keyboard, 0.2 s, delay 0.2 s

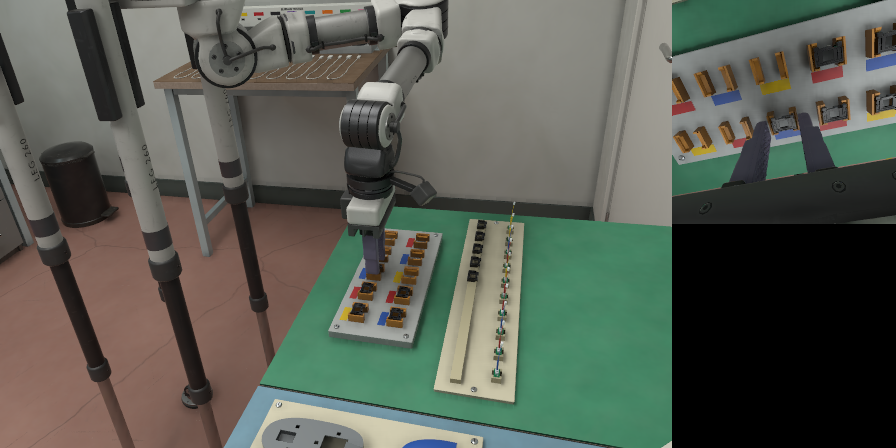R 21 504 758, 0 100 0, -30 0 -96, 29. Base. Camera 1346, -4 50 87, 100 8 0

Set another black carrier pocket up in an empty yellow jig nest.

> d41 f3 s7
